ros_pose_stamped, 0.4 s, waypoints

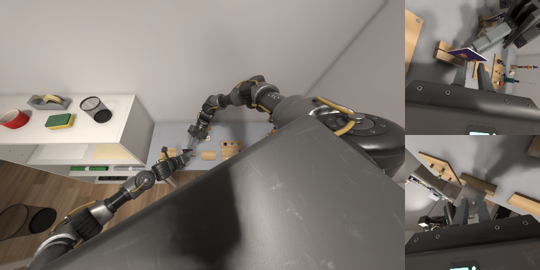R 440 -145 59, -35 73 -59, -39 -68 -62, 18. L 404 -115 59, 29 -75 -59, -37 -66 66, 22. Base. Head -30 60. Camera 109 -34 789, 43 -25 -87, -50 -87 0
right_pose: {position: {x: 0.4401, y: -0.1453, z: 0.0588}, orientation: {x: -0.884, y: 0.115, z: 0.245, w: 0.381}}
right_gripper: {position: 0.0185}
left_pose: {position: {x: 0.4040, y: -0.1150, z: 0.0586}, orientation: {x: 0.885, y: -0.113, z: 0.213, w: 0.399}}
left_gripper: {position: 0.0221}
base: {forward: 0.0000, left: 0.0000, turn_left: 0.000}
head: {pan: -0.524, tilt: 1.046}

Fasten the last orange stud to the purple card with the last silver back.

right_pose: {position: {x: 0.4381, y: -0.1769, z: 0.0940}, orientation: {x: -0.884, y: 0.114, z: 0.245, w: 0.381}}
left_pose: {position: {x: 0.3797, y: -0.0795, z: 0.0815}, orientation: {x: 0.884, y: -0.114, z: 0.212, w: 0.400}}
base: {forward: 0.0001, left: 0.0000, turn_left: 0.000}
